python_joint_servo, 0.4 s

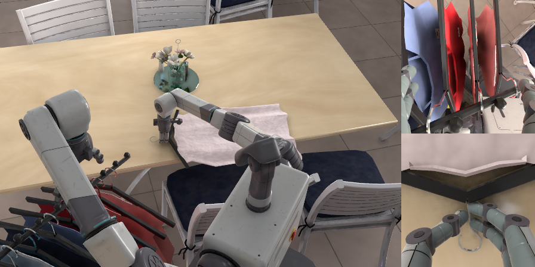R joints 58 36 -41 26 -127 71 35, 646 -522 23, 5 -5 -100, -61 79 -7, 0, tips 0 -8 145, 12 8 146, -12 8 147. L joints -8 146 40 75 -37 114 -66, 408 258 745, 0 0 -100, 0 -100 0, 126, tips 0 75 145, 12 -74 147, -12 -74 147. Torso joints 300. Camera -144 797 1728, 28 -62 -73, -87 -48 7
right.servo_j([1.012, 0.626, -0.713, 0.457, -2.214, 1.240, 0.609])
right.gripper.move(0.000)
right.move_thumb(0.000, -0.008, 0.145)
right.move_index(0.012, 0.008, 0.146)
right.move_middle(-0.012, 0.008, 0.147)
left.servo_j([-0.134, 2.544, 0.700, 1.303, -0.651, 1.986, -1.160])
left.gripper.move(0.126)
left.move_thumb(0.000, 0.075, 0.145)
left.move_index(0.012, -0.074, 0.147)
left.move_middle(-0.012, -0.074, 0.147)
torso.move(0.300)

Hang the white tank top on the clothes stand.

right.servo_j([0.923, 0.823, -0.655, 0.821, -2.076, 1.339, 0.703])
right.move_thumb(0.000, 0.001, 0.141)
right.move_index(0.012, 0.001, 0.143)
right.move_middle(-0.012, 0.001, 0.144)
left.servo_j([-0.134, 2.544, 0.700, 1.304, -0.651, 1.986, -1.159])
